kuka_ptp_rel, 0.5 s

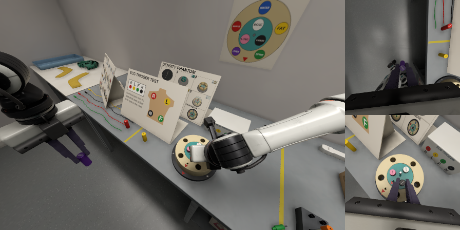R joints 102 34 -116 135 -126 75 -74, 408 -116 71, 47 2 -88, 4 -100 0, 20. L joints 128 69 -117 127 -74 90 -67, 344 291 180, 0 0 -100, 85 -53 0, 20. Torso joints 396. Base. Head 0 41. Camera 154 0 513, 75 0 -66, 0 -100 0

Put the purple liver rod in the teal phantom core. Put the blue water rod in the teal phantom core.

R: PTP_REL {A1 -0.12, A2 -0.08, A3 -0.04, A4 -0.08, A5 -0.25, A6 -0.04, A7 0.09}
R: GRIP(33.4)
L: PTP_REL {A1 -0.03, A2 0.02, A3 -0.02, A4 -0.05, A5 -0.02, A6 -0.01, A7 -0.07}
L: GRIP(8.4)
